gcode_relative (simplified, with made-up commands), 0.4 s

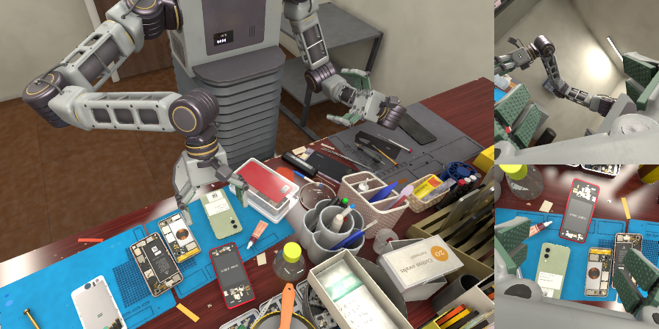R 619 -303 916, 34 -3 -94, -11 -99 -1, 112. L 502 113 1016, -14 -85 51, -41 52 75, 112. Camera 999 -431 1505, -59 32 -74, 46 89 1

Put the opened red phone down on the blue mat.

M2
